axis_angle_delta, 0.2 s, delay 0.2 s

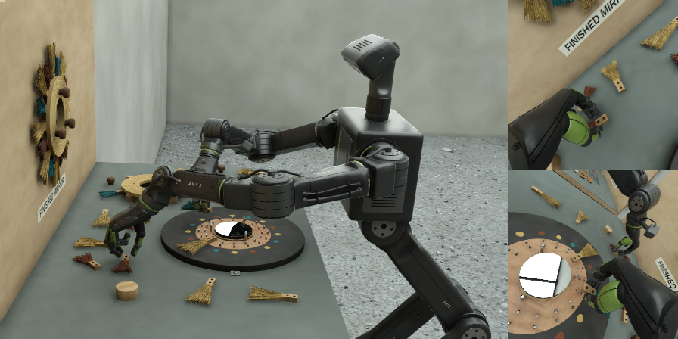R 472 -38 919, 0 0 -100, 39 92 0, 11, tips 15 34 124, 23 60 125, 6 60 125, -10 42 56, -22 41 51. L 662 167 873, 0 0 -100, -100 4 0, 20, tips 15 -29 124, 23 -65 125, 6 -65 125, -10 -40 66, -22 -39 59. Base. Camera 463 1633 1580, -7 -95 -31, -100 5 6

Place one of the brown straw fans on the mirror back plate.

right position: 0.2 0.7 -3.2; rotation: 0.00 -0.02 1.00 0.8; gripper: 0.0; thumb: 0.2 1.6 -0.6; index: -0.1 -0.8 -0.3; middle: 0.0 -0.8 -0.3; ring: -0.1 0.0 0.0; little: 0.1 -0.1 0.1
left position: 0.0 -0.1 0.0; rotation: 0.95 -0.30 -0.05 0.1; thumb: 0.0 0.1 0.0; index: 0.0 0.0 0.0; middle: 0.0 0.1 0.0; ring: 0.0 0.0 -0.1; little: 0.0 0.0 0.0
base: 0.0 0.0 0.0
